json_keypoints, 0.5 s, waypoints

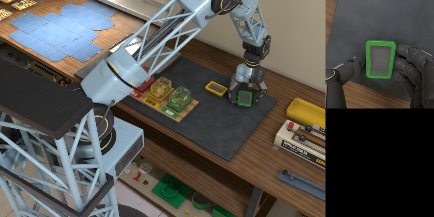R 738 -259 36, 0 0 -100, -31 95 0, 59, tips 0 -43 176, 30 40 178, 0 40 178, -30 40 178. Base. Camera -445 -563 1119, 61 37 -70, 52 -86 0
{"arm": {"points": [738.6, -259.0, 156.2, 750.3, -296.6, 36.1, 726.0, -221.1, 36.3], "thumb": [0.0, -42.9, 176.4], "index": [30.3, 39.8, 178.3], "middle": [0.0, 39.8, 178.3], "ring": [-30.3, 39.7, 178.4]}, "base": [0.0, 0.0, 0.000]}

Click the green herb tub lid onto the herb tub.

{"arm": {"points": [738.6, -259.0, 156.2, 747.3, -287.4, 36.1, 728.9, -230.3, 36.2], "thumb": [0.0, -33.6, 174.6], "index": [30.3, 34.7, 177.5], "middle": [0.0, 34.7, 177.5], "ring": [-30.3, 34.6, 177.6]}, "base": [0.1, 0.0, 0.000]}
